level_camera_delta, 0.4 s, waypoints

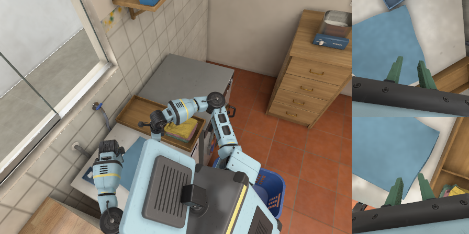R -227 1059 583, -28 96 -5, -8 3 100, 33. L -405 1043 488, -9 97 23, -34 -25 91, 33. Base. Camera 2023, -8 82 57, 100 10 0

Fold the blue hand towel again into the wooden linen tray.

R544510475490547506500 L528503527500531515501 B500500500
